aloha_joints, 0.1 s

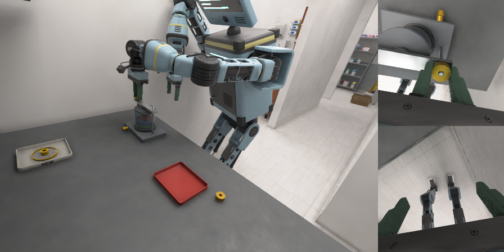R joints 160 -4 -147 122 -40 29 -115, 359 -71 118, 0 0 -100, 0 -100 0, 110. L joints 106 8 -81 64 83 -97 69, 574 33 153, 0 0 -100, 24 -97 0, 27. Torso joints 465. Base. Camera 748 882 461, -43 -78 -46, -90 42 12
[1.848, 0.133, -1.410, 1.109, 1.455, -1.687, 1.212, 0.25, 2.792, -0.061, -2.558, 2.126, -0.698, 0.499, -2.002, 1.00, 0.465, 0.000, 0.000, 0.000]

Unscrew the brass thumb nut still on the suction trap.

[1.837, 0.130, -1.388, 1.112, 1.431, -1.703, 1.693, 0.00, 2.787, -0.063, -2.560, 2.126, -0.699, 0.496, -2.001, 1.00, 0.466, 0.000, 0.000, 0.000]
